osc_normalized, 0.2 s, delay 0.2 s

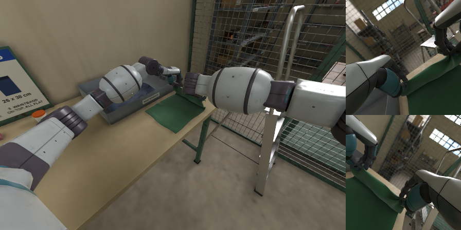R 872 199 898, 34 -2 -94, 94 -10 34, 0, tips 24 53 151, 31 73 155, 6 68 153. L 926 390 898, 31 -10 -94, -89 32 -33, 0, tips 25 -53 151, 32 -73 155, 6 -68 153. Base. Head 29 41. Camera 230 40 1323, 66 36 -66, 48 -88 0

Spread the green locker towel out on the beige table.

[-0.094, 0.029, -0.057, -0.012, -0.116, 0.001, 1.00, 0.000, 0.000, 0.000, 0.000, 0.000, 0.000, 0.000, 0.000, 0.000, -0.093, 0.029, -0.052, -0.042, -0.111, -0.005, 1.00, 0.000, 0.000, 0.000, 0.000, 0.000, 0.000, 0.000, 0.000, 0.000, 0.000, 0.000, 0.000, 0.000, 0.000]
